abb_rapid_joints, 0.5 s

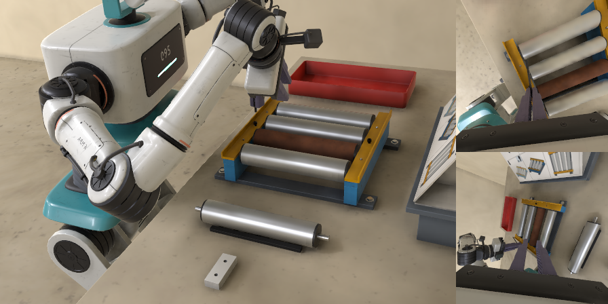R joints 84 45 -46 100 -63 91 -117, 429 -95 301, 0 71 -71, 0 -71 -71, 22. L joints 107 48 -85 133 110 -93 155, 300 153 143, 0 -3 -100, 93 -37 2, 4. Torso joints 280. Base. Camera 677 -1054 755, -31 80 -51, 95 32 -8
T_ROB_R: MoveAbsJ [83.7,45.4,-46.0,100.2,-62.7,90.7,-116.9], vmax, fine, tool0;
T_ROB_R: g_MoveTo 22.4;
T_ROB_L: MoveAbsJ [107.0,47.9,-85.3,133.1,110.1,-92.9,154.5], vmax, fine, tool0;
T_ROB_L: g_MoveTo 4.3;
Set_torso [279.6];
Set_base [0.0,0.0,0.0];

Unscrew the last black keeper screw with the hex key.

T_ROB_R: MoveAbsJ [83.6,45.2,-46.2,100.2,-62.9,90.5,-117.0], vmax, fine, tool0;
T_ROB_L: MoveAbsJ [100.6,48.7,-75.7,122.5,112.5,-81.8,112.1], vmax, fine, tool0;
T_ROB_L: g_MoveTo 0.4;
Set_base [-0.1,0.0,0.0];
